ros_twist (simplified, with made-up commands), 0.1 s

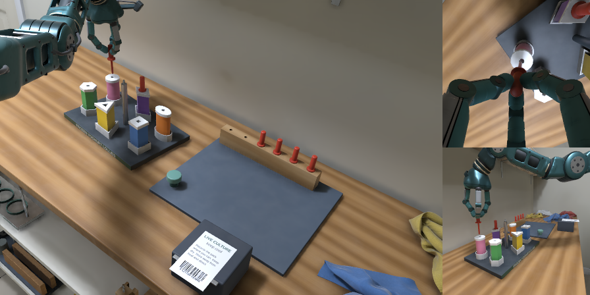R 649 366 200, 13 3 -99, -94 -31 -13, 8, tips 0 -12 152, 12 7 152, -10 6 152. Base. Camera -79 -485 711, 68 41 -61, 58 -81 10

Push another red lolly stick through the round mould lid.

twist: {linear: {x: -0.003, y: 0.004, z: -0.031}, angular: {x: -0.04, y: 0.06, z: 0.00}}
gripper: {position: 0.000}
thumb: {thumb_x: 0.000, thumb_y: 0.000, thumb_z: 0.000}
index: {index_x: 0.000, index_y: 0.000, index_z: 0.000}
middle: {middle_x: 0.000, middle_y: 0.000, middle_z: 0.000}
cmd_vel: {linear: {x: 0.000, y: 0.000}, angular: {z: 0.00}}
